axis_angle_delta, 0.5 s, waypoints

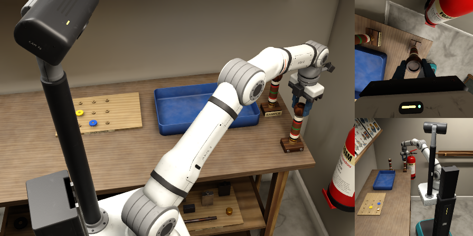R 689 273 194, 0 0 -100, 19 -98 0, 43. Base. Camera -71 -582 1138, 25 69 -68, 93 -36 -2

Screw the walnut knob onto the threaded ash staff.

position: 0.0 0.1 -0.6; rotation: 0.00 0.00 -1.00 17.3; gripper: 3.3
base: 0.0 0.0 0.0
